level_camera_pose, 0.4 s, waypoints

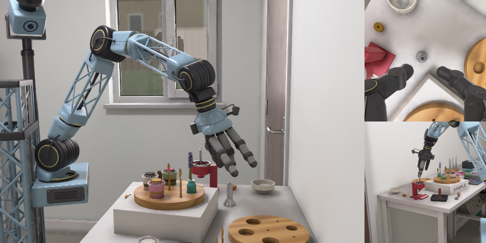R 124 279 1088, 30 95 7, 35 -4 -94, 40, tips 0 -33 176, 30 125 157, 0 31 178, -30 123 159. Camera 417, 0 14 99, 100 1 0
R531570522530595507535496406040t500500500i500500500m500500500r500500500

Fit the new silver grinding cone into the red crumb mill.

R533582524530595508537496407040t500501500m500499500r500503497
